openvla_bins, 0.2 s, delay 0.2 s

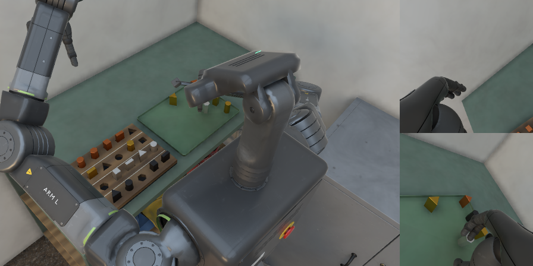R 0 -110 1288, -7 66 75, 2 -75 66, 39, tips 15 20 124, 24 74 125, 6 74 125, -10 41 65, -21 39 59. L -346 -208 863, -7 65 75, 69 58 -44, 96, tips 15 12 123, 21 -106 124, 4 -106 125, -13 -107 122, -28 -104 102. Base. Camera 992, 7 -65 -75

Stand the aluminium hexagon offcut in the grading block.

133 126 139 127 131 131 105 128 128 128 128 128 128 128 128 128 128 128 128 128 128 128 128 128 128 128 128 128 255 128 128 128 128 128 128 128 128 128 128 128 128 128 128 128 128 128 128
